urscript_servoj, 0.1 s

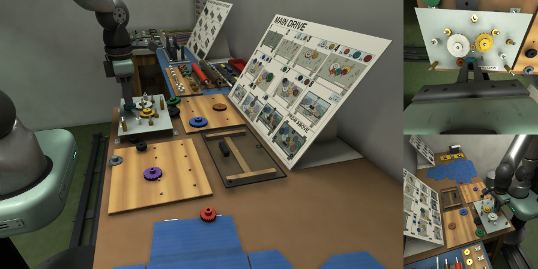R joints 26 0 56 136 1 44 22, 313 158 72, 0 1 -100, 13 -99 -1, 12. Torso joints 397. Base. Camera 363 -534 362, 19 83 -53, 97 -24 -2
servoj([0.4581, -0.0045, 0.9780, 2.3731, 0.0140, 0.7675, 0.3815])
rq_move(228)
set_torso([0.397])
set_base([0.000, 0.000, 0.0000])

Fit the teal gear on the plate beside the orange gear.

servoj([0.4494, 0.0332, 0.9805, 2.3853, -0.0326, 0.7334, 0.4256])
rq_move(233)
